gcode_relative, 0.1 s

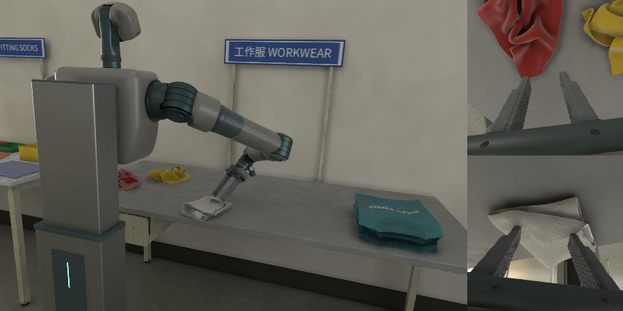R 501 -245 852, -49 46 -74, -70 -71 3, 75. L 590 269 971, 0 0 -100, 82 -58 0, 46. Base. Camera -874 -691 1375, 94 26 -22, 28 -96 5

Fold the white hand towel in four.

T1 G91 G1 X-0.1 Y0.0 Z2.6 A-0.5 B-1.2 C0.5 S71.8
